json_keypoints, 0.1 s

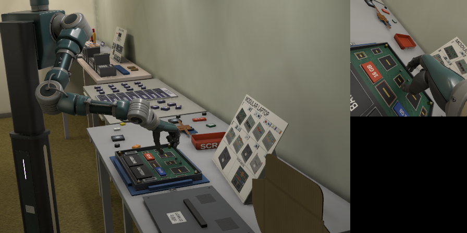R 9 -569 78, 16 -6 -99, 92 -35 17, 44, tips 15 17 124, 23 76 125, 7 76 125, -10 41 66, -22 40 59. Base. Camera -1528 -1382 704, 86 43 -28, 44 -90 -4
{"arm": {"points": [-9.5, -561.8, 196.6, -20.4, -558.2, 72.9, 38.9, -580.8, 83.7], "thumb": [15.0, 16.9, 124.3], "index": [23.3, 76.1, 125.2], "middle": [6.6, 76.4, 125.2], "ring": [-9.8, 40.7, 66.0], "little": [-21.8, 39.5, 59.2]}, "base": [0.0, 0.0, 0.000]}

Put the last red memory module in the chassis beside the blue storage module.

{"arm": {"points": [32.5, -549.0, 198.0, 21.6, -546.8, 74.3, 84.3, -555.1, 85.3], "thumb": [14.9, 16.6, 124.6], "index": [23.3, 76.2, 125.2], "middle": [6.5, 76.5, 125.1], "ring": [-9.8, 40.5, 65.5], "little": [-21.6, 39.5, 59.3]}, "base": [0.1, -0.2, 0.000]}
